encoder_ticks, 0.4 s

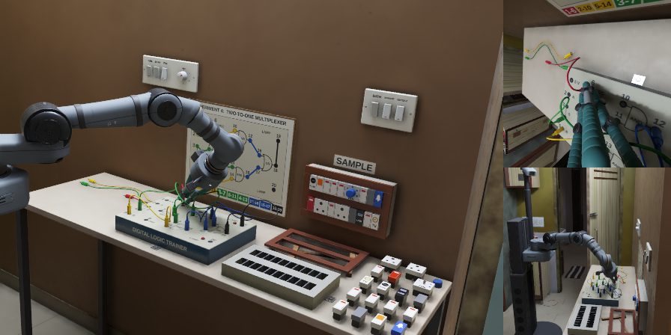R joints 35 -2 74 55 21 84 -129, 664 -166 81, 23 65 -73, 78 -57 -26, 15. Torso joints 773. Base. Camera -688 -1132 682, 84 46 -28, 49 -87 7
2452,2021,2894,2671,2284,3003,584,15,773,0,0,2048

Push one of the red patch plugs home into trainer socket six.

2438,2021,2876,2689,2265,2961,624,0,773,0,0,2048
